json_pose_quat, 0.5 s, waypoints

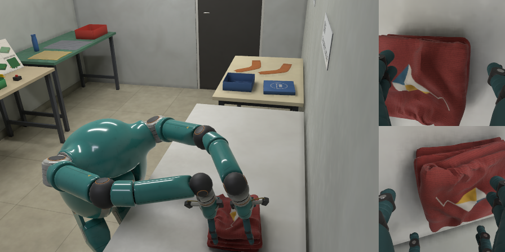R 585 109 127, -9 37 -92, -63 69 34, 125, tips 0 -72 146, 12 70 147, -12 69 147. L 670 195 126, -2 40 -92, 63 -71 -32, 123, tips 0 71 146, 12 -70 147, -12 -70 147. Base. Camera 1250 -557 997, -68 57 -46, 66 75 -4
{"right": {"position": [0.585, 0.109, 0.127], "rotation": [0.021, -0.340, 0.920, 0.194], "gripper": 0.125, "thumb": [0.000, -0.072, 0.146], "index": [0.012, 0.070, 0.147], "middle": [-0.012, 0.069, 0.147]}, "left": {"position": [0.670, 0.195, 0.126], "rotation": [0.196, -0.922, -0.330, -0.057], "gripper": 0.123, "thumb": [0.000, 0.071, 0.146], "index": [0.012, -0.070, 0.147], "middle": [-0.012, -0.070, 0.147]}, "base": [0.000, 0.000, 0.000]}

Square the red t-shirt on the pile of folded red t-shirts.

{"right": {"position": [0.563, 0.109, 0.154], "rotation": [0.015, -0.349, 0.925, 0.148], "gripper": 0.126, "thumb": [0.000, -0.075, 0.146], "index": [0.012, 0.074, 0.146], "middle": [-0.012, 0.074, 0.147]}, "left": {"position": [0.653, 0.209, 0.159], "rotation": [0.194, -0.922, -0.330, -0.058], "gripper": 0.126, "thumb": [0.000, 0.075, 0.145], "index": [0.012, -0.074, 0.147], "middle": [-0.012, -0.074, 0.146]}}
